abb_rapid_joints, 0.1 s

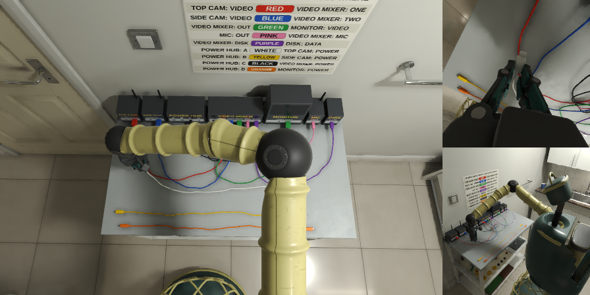R joints 114 7 60 96 -67 -63 54, 686 161 91, 1 0 -100, 40 -92 1, 16. Torso joints 611. Base. Camera 371 -115 1119, 33 -1 -94, -4 -100 0
MoveAbsJ [113.6,6.8,59.7,95.9,-67.1,-62.8,53.5], vmax, fine, tool0;
g_MoveTo 15.9;
Set_torso [610.9];
Set_base [0.0,0.0,0.0];

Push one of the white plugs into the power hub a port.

MoveAbsJ [114.8,7.9,56.8,94.5,-64.9,-61.5,67.2], vmax, fine, tool0;
g_MoveTo 0.0;
